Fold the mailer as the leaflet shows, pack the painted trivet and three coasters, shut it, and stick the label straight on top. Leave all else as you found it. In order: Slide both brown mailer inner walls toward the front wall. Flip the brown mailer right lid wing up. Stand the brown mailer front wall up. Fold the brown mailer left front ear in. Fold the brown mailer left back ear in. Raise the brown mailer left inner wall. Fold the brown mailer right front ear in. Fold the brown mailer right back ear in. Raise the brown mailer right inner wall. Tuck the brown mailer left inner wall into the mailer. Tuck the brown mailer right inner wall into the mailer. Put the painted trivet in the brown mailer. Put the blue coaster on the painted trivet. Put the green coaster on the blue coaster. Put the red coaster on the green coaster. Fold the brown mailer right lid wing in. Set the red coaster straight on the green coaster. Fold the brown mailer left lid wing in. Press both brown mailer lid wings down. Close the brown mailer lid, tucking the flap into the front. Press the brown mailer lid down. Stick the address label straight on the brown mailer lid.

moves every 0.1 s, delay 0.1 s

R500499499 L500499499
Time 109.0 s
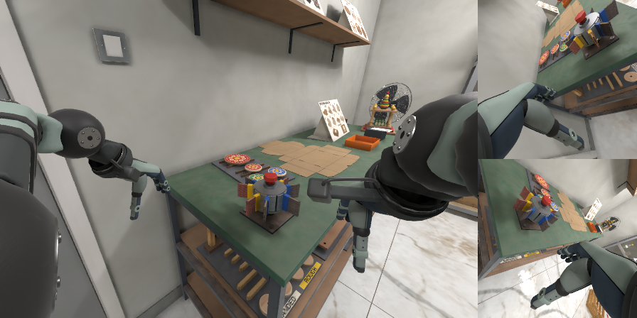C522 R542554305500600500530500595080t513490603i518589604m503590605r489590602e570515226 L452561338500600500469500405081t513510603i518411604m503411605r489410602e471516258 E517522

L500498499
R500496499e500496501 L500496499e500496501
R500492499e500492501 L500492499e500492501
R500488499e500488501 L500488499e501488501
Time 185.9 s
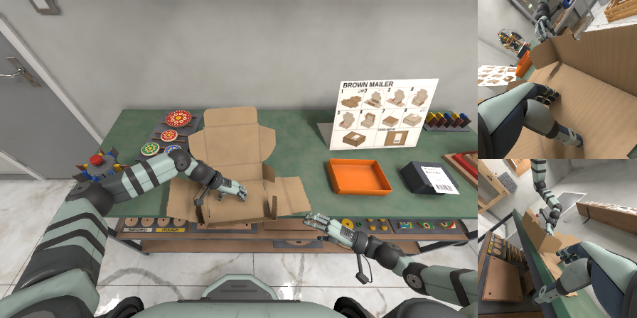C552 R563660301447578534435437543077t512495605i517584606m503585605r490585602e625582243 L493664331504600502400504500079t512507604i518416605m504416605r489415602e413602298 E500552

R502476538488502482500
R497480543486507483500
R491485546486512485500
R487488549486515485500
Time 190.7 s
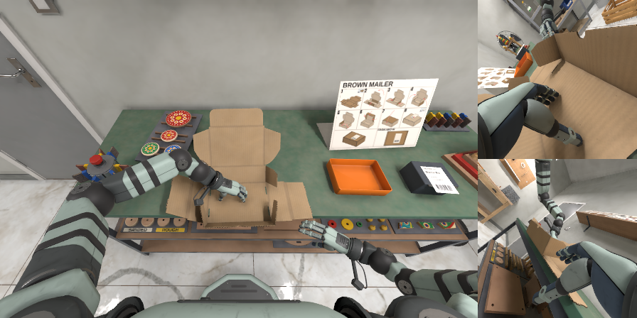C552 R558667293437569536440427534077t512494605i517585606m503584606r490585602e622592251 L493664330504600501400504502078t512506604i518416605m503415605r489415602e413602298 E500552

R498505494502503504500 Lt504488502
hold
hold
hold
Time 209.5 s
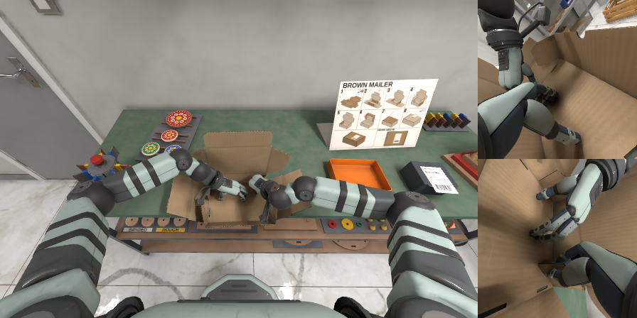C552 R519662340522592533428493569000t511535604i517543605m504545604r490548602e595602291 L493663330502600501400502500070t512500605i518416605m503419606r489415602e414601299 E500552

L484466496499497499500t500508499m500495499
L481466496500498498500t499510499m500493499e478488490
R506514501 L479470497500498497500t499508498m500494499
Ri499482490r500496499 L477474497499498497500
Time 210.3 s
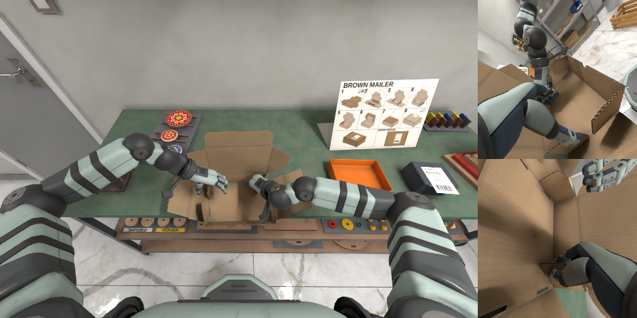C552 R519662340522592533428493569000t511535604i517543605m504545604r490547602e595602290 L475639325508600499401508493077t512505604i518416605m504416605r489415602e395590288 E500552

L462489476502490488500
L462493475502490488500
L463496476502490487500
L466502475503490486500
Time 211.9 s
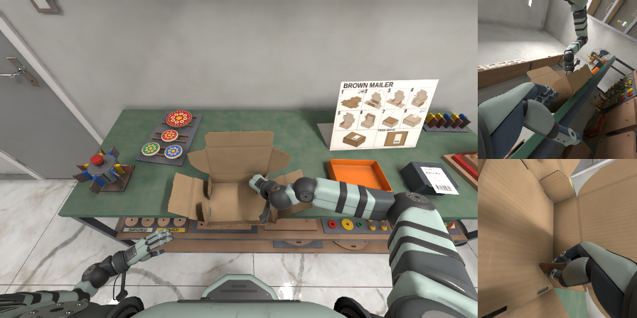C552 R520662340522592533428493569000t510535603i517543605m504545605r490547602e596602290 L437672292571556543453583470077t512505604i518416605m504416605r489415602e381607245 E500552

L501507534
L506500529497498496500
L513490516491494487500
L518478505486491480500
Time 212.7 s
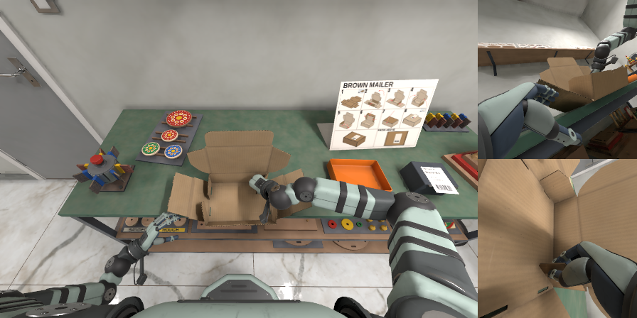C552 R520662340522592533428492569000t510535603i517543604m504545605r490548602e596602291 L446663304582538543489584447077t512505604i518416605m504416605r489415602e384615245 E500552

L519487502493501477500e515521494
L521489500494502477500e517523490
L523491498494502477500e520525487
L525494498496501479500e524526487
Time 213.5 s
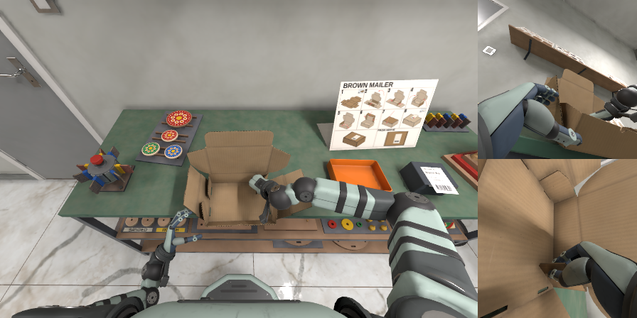C552 R520662340522592533428493569000t510535603i517543604m504545605r490547602e596602290 L464653303591487538535570438077t512505604i518415605m504416605r489415602e402634237 E500552

L512497513504500496500e517510505
L504495520502502501500e501500513
R505515501 L501494523501502503500
L502493520501504507500i499499499
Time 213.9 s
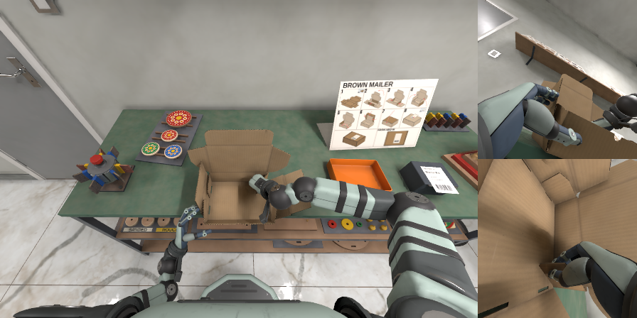C552 R520662340522592533428492569000t510535603i517543605m504545605r490548602e595602291 L469652306590477537542571443077t512505604i518416606m504416605r489415602e411640237 E500552

L506494511501507515500i499500499
L508494505501510521500i499500499
L509496503501511523500i500499498
L509497503499508522500
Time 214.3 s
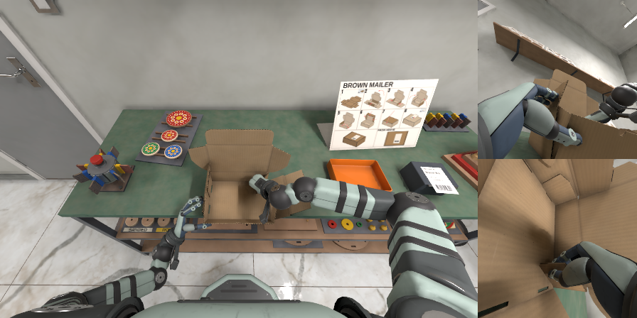C552 R520662340522592533428493569000t510535603i517543605m504545605r490547602e596602290 L471649311596494529522578442076t512506604i517417606m504416605r489415602e400632247 E500552

L509498503496504520500i501498497
L509499503494501518500
L509501503493500518500t500500501i501499500
L509502504492500518500i500500502m499503501r500501500
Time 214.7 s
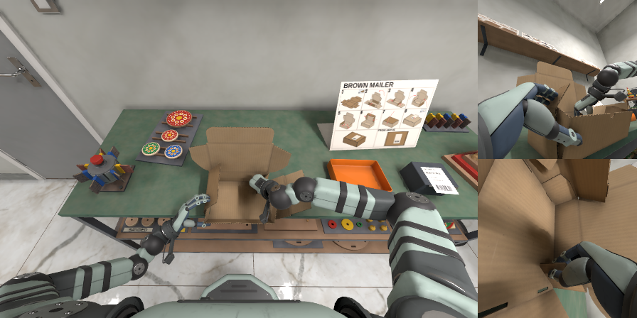C552 R520662340522592533428493569000t510535603i517543605m504545605r490547602e596602290 L474649312595522522496579438079t512506604i517416604m504413605r489414602e389618253 E500552

L509502505491500518500m499504501
L509503505491500518500r500502500
R505516500 L509504506491500518500t501498501m499504501r500503501
L510506508490499520500m499504501r499503501
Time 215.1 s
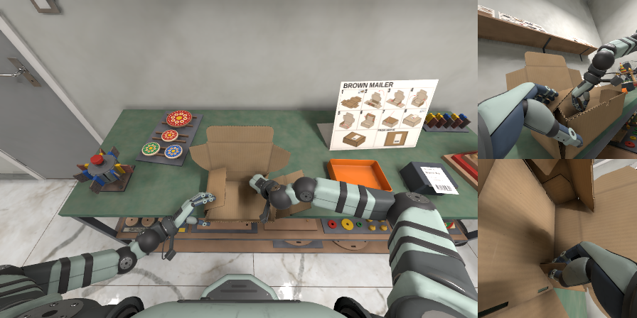C552 R520662340522592533428493569000t510535603i517543605m504545605r490547602e596602291 L476649313586547521479569431080t512507604i517415605m504414605r490413601e383608256 E500552

L510508509487497524500t501497501r499504501
L508508507488497522500t501498501m499503501r498504501
L505508505492499513500t500495501i500503500m499503500r498504501
Lt500494501i500504501
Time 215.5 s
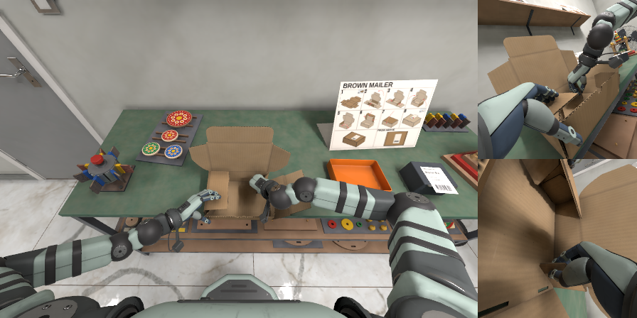C552 R520662341522592533428492569000t510535603i517543605m504545605r490548602e596602291 L478650315567572517464551422078t513506605i517416606m505415605r492412601e380601259 E500552

Lt500501500i500499500m499501500
hold
L503508503496500502500m498501501r498505502
L504509503493499506500r497506502
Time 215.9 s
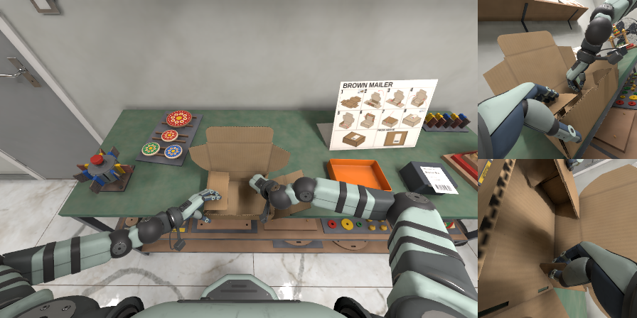C552 R520662341522592533428492569000t510535603i517543605m504545605r490548602e596602291 L478650315565574516462549422076t513504605i517416606m505415605r492411601e380601259 E500552

L504509504491499511500m498502501r497507503
L499507500491506513500m497504501r497509503
L494506495493515513500m497505501r496510503e497486505
L492507497498521511500m497507501r496512503e498490504
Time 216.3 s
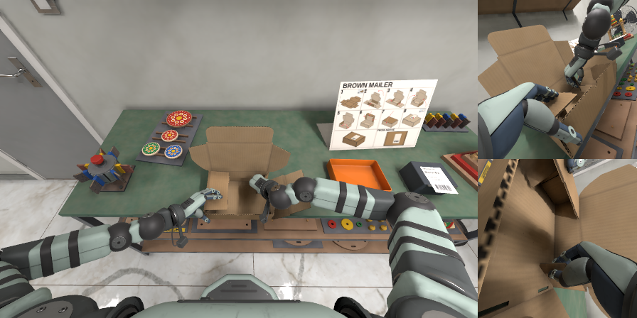C552 R520662341522592533428492569000t509535603i517543605m504545605r490548602e596602291 L478650315556582511455541421080t513505605i517415606m504411605r492409601e380598262 E500552

L492510502504523508500m499510501r497515503
L493512507507523507500m499511501r498516503
L494513510508523506500m500512501r499516503
L495514515508523504500m500513501r499516503
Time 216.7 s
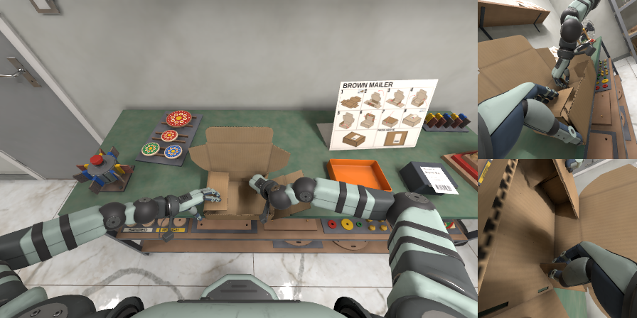C552 R520662340522592533428492569000t510535603i517543605m504545605r490548602e596602291 L474650316548588504429541443080t513505605i517415606m502410605r488411601e380594264 E500552

L495516520507524501500m500512501
L495516524507525499500m500511501r499513502
L496516526507524499500m499511501r498511502
L498514520503515501500i500501500
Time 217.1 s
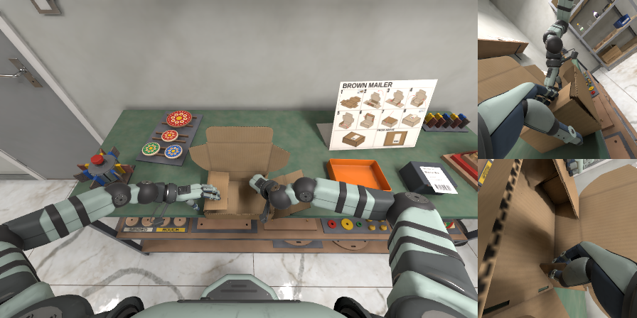C552 R520662341522592533428492569000t509535603i517543605m504546605r489548602e596602291 L472652323550587502415549481078t513505605i517415606m505414604r490417602e384595273 E500552

R504517501 Lm497511502
Lr498508501
Li500503500
Lm497512501r498508501
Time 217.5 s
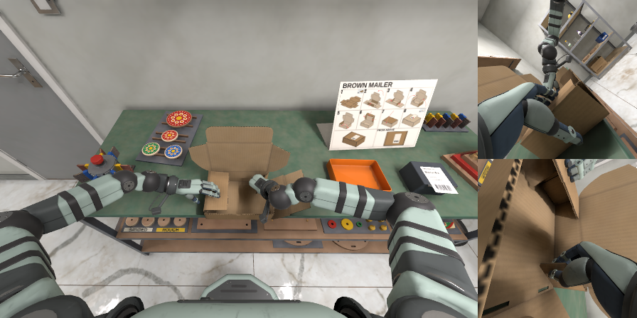C552 R520663341522592534428492569000t509535603i517543605m504546605r489548602e596602291 L471652326552585500415552497079t513505605i518414605m505414605r490418603e387595279 E500552

L501513508497498501500t500498500i500501501m498504501r499501500
L502515512498500496500t500495500m499502501r500499500
L503516516499501492500t500492500m499501501r500498500
L506515518499501491500t500490500i499502501m499502501
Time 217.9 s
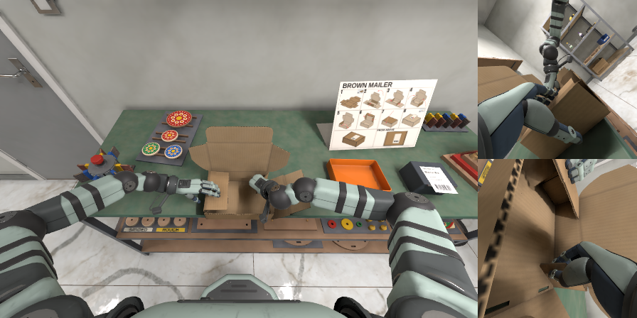C552 R520663341522592534428492569000t509535603i517543605m504546605r489548602e596602291 L472653327556583499417556498078t513503605i518412605m505412605r490415602e389597280 E500552

R505516500 L507514518499501490500t500490500i499500500m498502501r499501500
L507514517499502490500t499491499m498502500
L506513516499502494500t499491499r499502501
L506511514499501504500t500497500i499505502m499504502r499504501
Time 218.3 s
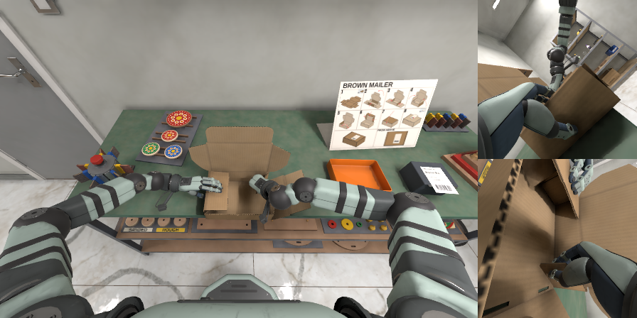C552 R520662340522592533428492569000t509535603i517543605m504546605r490548602e596602291 L474656333570572497428570503071t513492605i519409603m505408604r491411601e395604284 E500552

L506510512499501513500t498495500i499508503m499507502r499506502
L507512511499501517500t498494500i498508503m499507502r499505502
L507515509499500519500e508489513
L506518507499500520500m498508502
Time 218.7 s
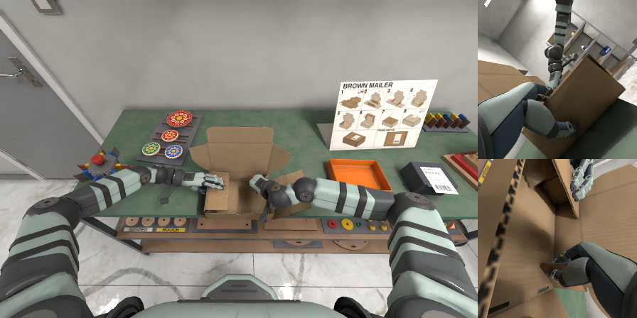C552 R520663341522592533428492569000t509535603i517543605m504546605r489548602e596602291 L475656337563577496423563507073t514491605i520406602m506405603r491408600e399600289 E500552

R504517501 L505520505498500520500r498506502
L505521504498500520500
L504522502498500520500
L504525502498500521500r498507503
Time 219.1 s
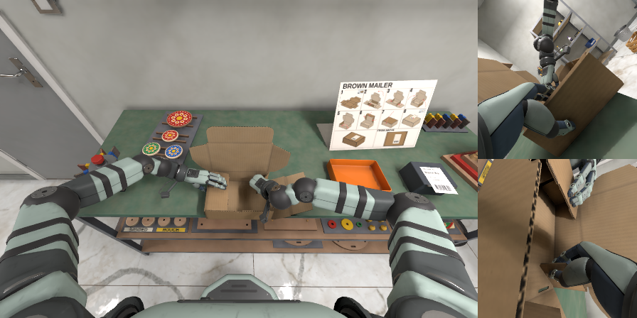C552 R520663341522591534428492569000t509535603i517543605m504546605r489548602e596602291 L475656338548588497413548510072t513487605i520404601m506403602r491406600e401595293 E500552

L504528501498500522500
R504517501 L504530501498500523500
R502503505499500500500 L502503505499500500500r498508503
L502504504499500498500i498514506
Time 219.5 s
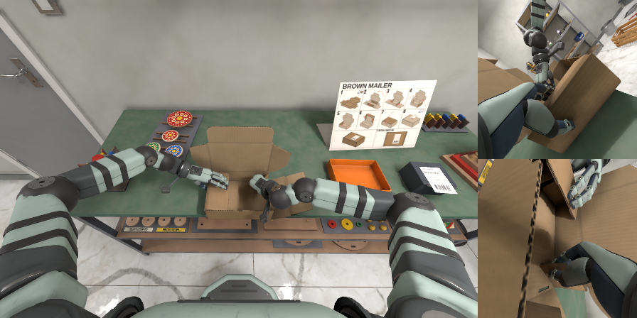C552 R520663342523591534428492569000t509535603i517543605m504546605r489548602e596602292 L475655339535594498407535514073t513486604i520401600m506399601r491404599e402589297 E500552

L502505505
Lr500503501
Lm499506502
hold
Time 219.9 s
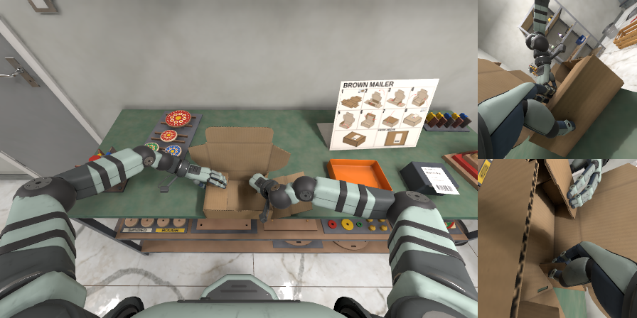C552 R520662340522592533428492569000t510535603i517544605m504546605r490548602e595601290 L475654338540592498409540515068t513487605i518407603m504406604r489410601e400589293 E500552

hold
R501506499
R501509499
R501512499
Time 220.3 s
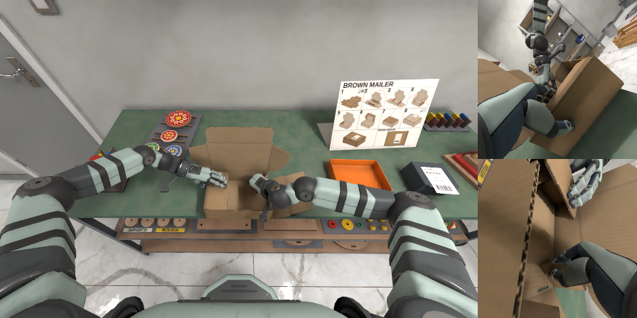C552 R520662340522592533428492569000t510535603i517544605m504546605r490548602e595602290 L475654338539592498409539515068t513487605i518407603m504406604r489410601e400589293 E500552

R501513499
R501514499
R502515499
hold
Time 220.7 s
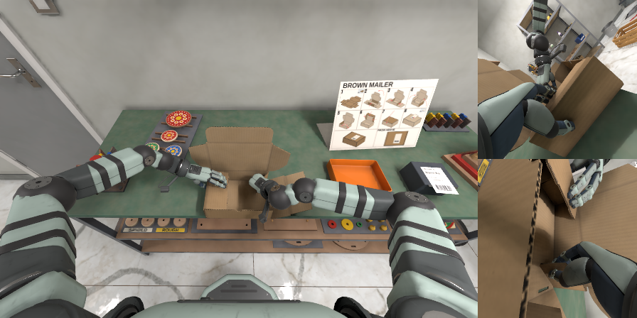C552 R519663341522591534429491570000t509535603i517544605m504546605r489548602e595602290 L475654338538592498409538514068t513487605i518407603m503406604r489410601e400589294 E500552

hold
R502515498 L499505499i500505502m500505501r500502501
L499503499t500499500i500502501m500502501r500501500
L499501498t500501500i501500500m501500500r500499500
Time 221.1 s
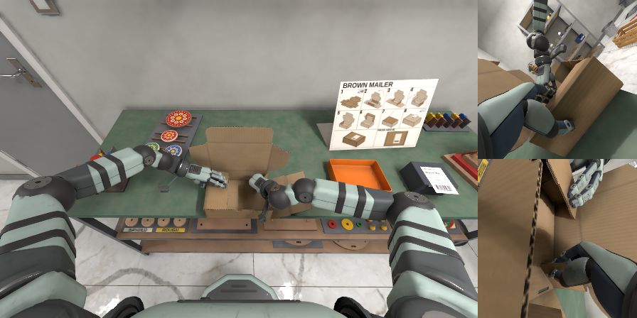C552 R519663341522591535429491570000t509536603i517544605m504546605r489548602e595602290 L474654338538592498409538514067t513486605i517407603m503406604r489410602e400589294 E500552

L498499497499499501500i501500500m501500500
R503515498 L498498494497496498500t500502500m500501500r500499500
L498499491495492494500t500502500r500499500
L498500489495491493500t500504499
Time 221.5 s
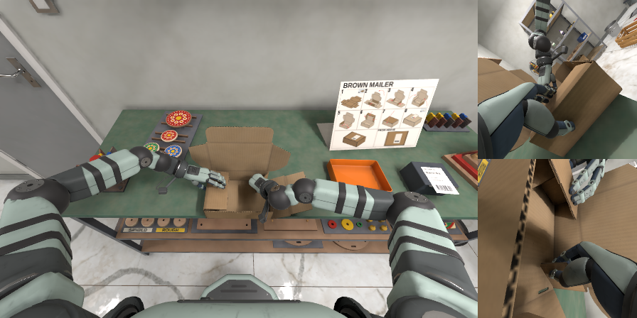C552 R519663341522591535429491570000t509536603i517544605m504546605r489548602e595602290 L474653336540592497409540509069t513488605i518407603m503405604r489409601e398589292 E500552

L499501487495490493500t500507500i500501501m500503501r501500500
L501500482492484497500t500510500i500502501m500505502r500501501
L501499478490478502500t500510500i500503501m501506502r500502501
L502497477489475505500t500509500i500503501m501507502
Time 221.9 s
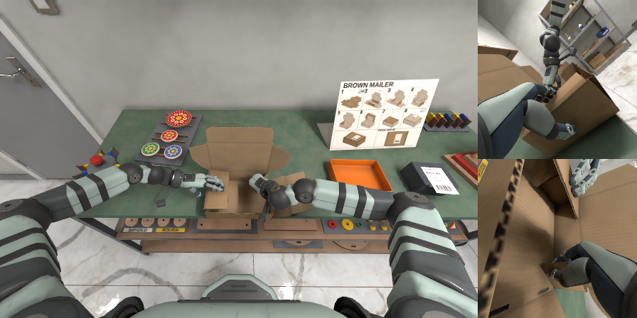C552 R519663341522591535429491570000t509536603i517544605m504546605r489548602e595602290 L473652329546589497412546487075t513495604i518409603m503406604r489407601e391593282 E500552

L503497478488475505500t500509500r501503501e483502472
L504498480487476502500m501507501r501504501e487502477
L504499484487477499500m501507501r501504501e490501481
L505499487487478497500m500507501
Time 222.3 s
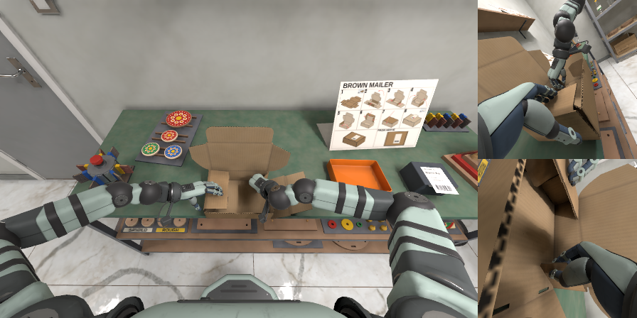C552 R519663341522591535429491570000t509536603i517544605m504546605r489548602e595602290 L474650321544590498422537450081t512505604i518411604m504408605r490408601e383593271 E500552

L506499490488479496500m500507501r500505501
L507502494493482493500m499506501
R503515498 L506505497498486491500r500505501
L506506499501489490500m499503501
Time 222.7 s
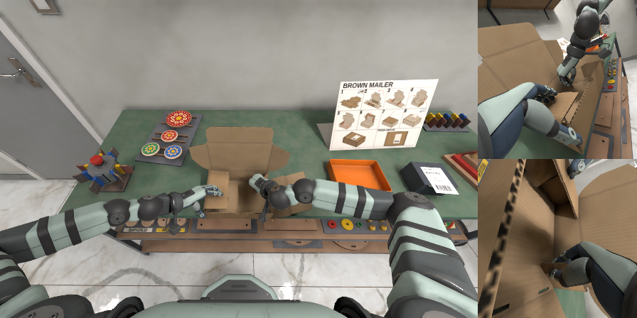C552 R519663341522591535429491570000t509536603i517544605m504546605r489548602e595602290 L477649318552585501443536426081t512506604i518411604m504413605r490409601e380594266 E500552

L505506501502490488500r499505502
L502504504504495484500m499500500
L498502507506501480500m499499500
L496500507507503479500m500497499
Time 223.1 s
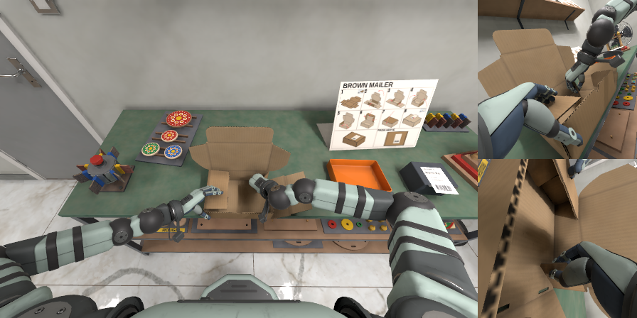C552 R519663341522591535429491570000t509536603i517544605m504546605r489548602e595602290 L478650319568572510459549423081t513506604i518411604m503415606r490412603e381599262 E500552

L496499504507502482500m500496499r499501500
L498500503504501490500i500504501m500502499r500498499
Lt498495501i500506502m500501500
L500501502501500499500t498490502i500508502m500502500r500499500
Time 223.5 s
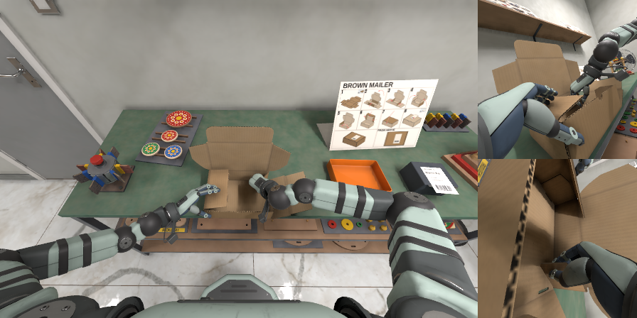C552 R519663341522591535429491570000t509536603i517544605m504546605r489548602e595602290 L477649320582556512469562428081t515507604i518413605m503413605r489413603e382604261 E500552

Lt497499500i500502500m500502500r500503500
Lm500502500
L502500504500500501500t496501499i500497499
L503501504498499507500t496500500r500502500
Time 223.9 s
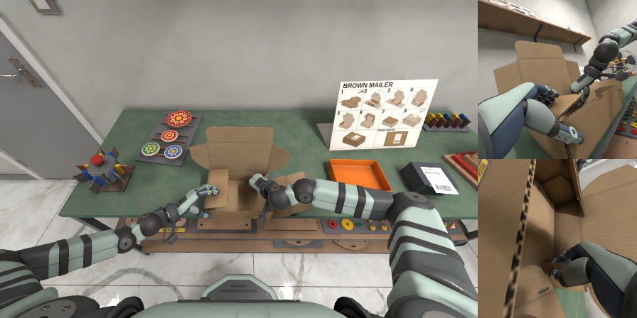C552 R519663341522591535429491570000t509536603i517544605m504546605r489548602e595602290 L477649320582556513469562428077t515506604i518417605m503415605r490414602e382604261 E500552

L504501504495499513500t495499500
L505503504494498517500r500502500
L506505505493498518500t496496501e500493507
L507506505490499519500t497495501r499503500
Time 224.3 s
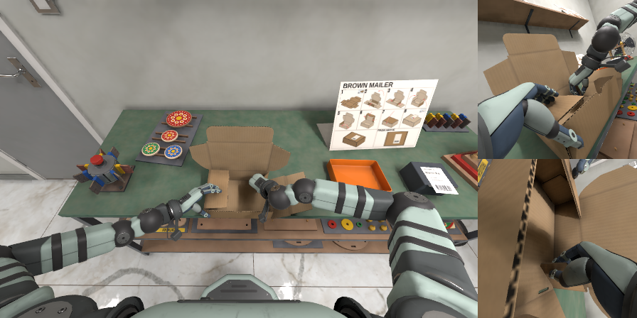C552 R520663342522591535429491570000t509536603i517544605m504546605r489548602e596602291 L478650320570570511461551423081t512509604i518415605m503416605r491414602e381600263 E500552

L505506505489500519500r498503500
L499500499494507516500t500493502
L492496494499516512500t501493502r497504501
L490498497505522508500t501493502r498506502
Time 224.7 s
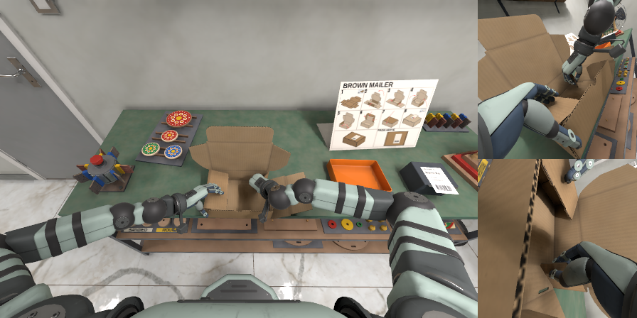C552 R519663341522591535429490570000t509536603i517544605m504546605r489548602e595602290 L478650319552586501447533422078t510507604i518415605m503416605r490413601e381596267 E500552

L492503504509523506500t501496501
L494505510511523505500t502500500
L495505513512523504500t502503499r499505501
L496506518512524501500e511504518
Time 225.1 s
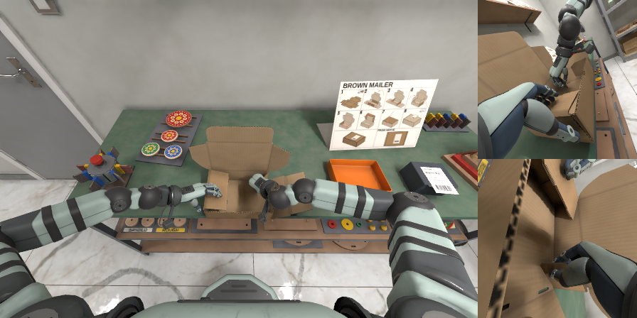C552 R519663341522591535429491570000t509536603i517544605m504546605r489548602e595602290 L474651321544590498422537450074t512502605i518415605m503416605r489416602e382592270 E500552

L497507522511525497500
L498506523510525495500t500502500r499501501
L498505522510524496500
L500503515506515498500
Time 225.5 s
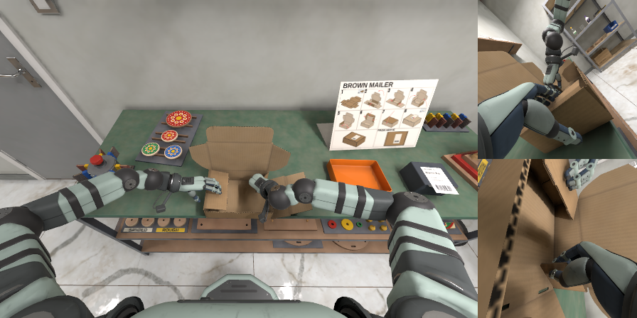C552 R519663341522591535429491570000t509536603i517544605m504546605r489548602e595602290 L473653329547588497412546488078t513506605i518415605m503416605r489417603e388594279 E500552

L501502506502505499500r500501500
Lr501500500
hold
Lr501500500
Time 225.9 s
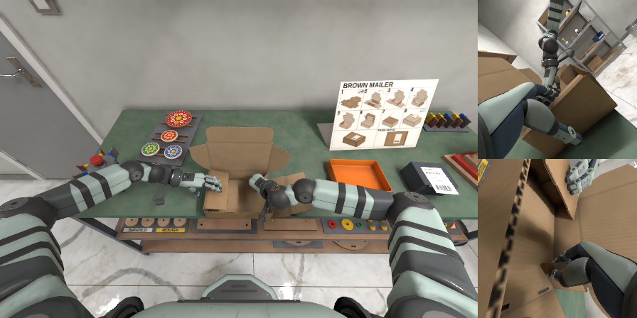C552 R519663341522591535429491570000t509536603i517544605m504546605r489548602e595602290 L472653332548588497412548497078t512506605i518415605m503415605r489416603e392594284 E500552

L502501502500501498500t500497500i500505500r500499500
L503502504501502492500t500494500i500508500
L505503507501502488500t500491500i500508500
L506503509502502487500t500490499i500499500r500499499
L506503509502502486500t500490500
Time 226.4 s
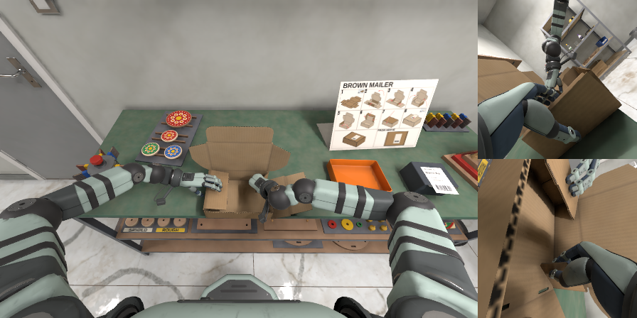C552 R519663341522591535429491570000t509536603i517544605m504546605r489548602e595602290 L474654333556582496418557500070t513500605i518420605m503415605r489416603e394597285 E500552

L506503509501502486500t500490500
L506504509501502492500t500499500i500503500r500501500
L508504508501502503500t498491500i500507501m500502500r500502501
L510504508502502511500t497491500
